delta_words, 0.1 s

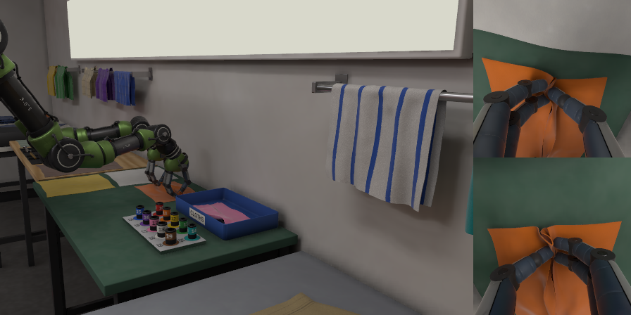R -215 471 1545, 0 100 0, -85 0 -53, 0, tips 0 -7 143, 12 10 144, -12 9 145. L -307 468 1705, 1 100 0, 84 0 55, 0, tips 0 3 145, 12 -14 144, -12 -9 148. Base. Camera 487, 0 21 98, 100 0 0

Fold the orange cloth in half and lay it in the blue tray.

R up 4 away 1 tipaway 0t500518490i500486494m500484493 L left 1 up 3 near 1 tipaway 0t500476484i500512496m500523488 B500500500
